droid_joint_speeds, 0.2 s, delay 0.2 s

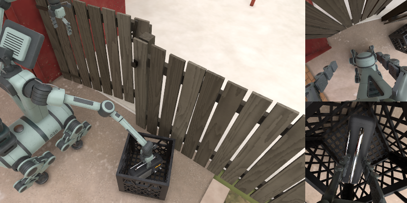R joints 54 37 127 42 100 61 110, 309 -734 189, 0 0 -100, -35 -94 0, 37. L joints 133 26 -98 89 -51 102 -116, 474 63 830, 0 0 -100, 0 -100 0, 116. Torso joints 11. Camera -234 -1084 1663, 54 33 -77, 57 -82 5

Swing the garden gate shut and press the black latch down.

[0.46, -0.12, -0.23, 0.59, -0.08, 0.17, -0.29, 0.68, 0.00, 0.00, 0.00, 0.00, 0.00, 0.00, 0.00, 0.00, 0.000]
